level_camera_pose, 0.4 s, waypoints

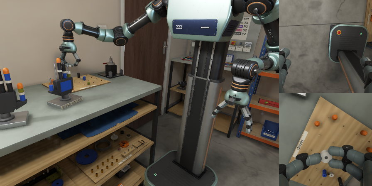R -411 236 1015, -4 100 1, -99 -4 13, 10, tips 0 -15 129, 12 12 131, -12 12 130. L 411 364 644, 0 100 0, -69 0 72, 126, tips 0 75 145, 12 -74 147, -12 -74 147. Base. Camera 1226, 1 36 93, 100 -4 0
R397559504496600501401496513010t500500500i500500500m500500500 L603591411500600500431500572126t500500500i500500500m500500500 B500500500

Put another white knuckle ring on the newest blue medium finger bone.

R391539468494600502402494520000t500507497i500493496m500494497
